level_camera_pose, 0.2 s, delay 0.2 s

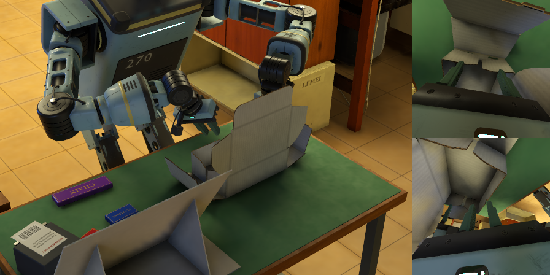R 9 1007 1623, 42 84 35, -88 28 38, 26. L 179 1062 1686, -4 100 -5, 61 -1 -79, 76. Base. Camera 1145, 0 54 84, 100 0 0
R502752656542584535412528538026 L545766671496600495561499421076 B500500500

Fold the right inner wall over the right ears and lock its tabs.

R486752636534590528409539484017 L545768672495600496561499420077
